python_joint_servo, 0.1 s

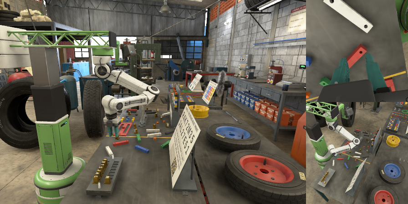R joints -6 66 111 132 -62 -98 -28, 437 -204 91, 4 12 -99, -98 21 -1, 32. Torso joints 502. Base. Camera 742 -1265 588, -5 97 -25, 100 5 1
arm.servo_j([-0.108, 1.155, 1.938, 2.306, -1.073, -1.713, -0.487])
arm.gripper.move(0.032)
torso.move(0.502)
base.move(0.000, 0.000, 0.000)

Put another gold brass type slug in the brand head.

arm.servo_j([-0.220, 1.204, 2.083, 2.430, -1.021, -1.697, -0.472])
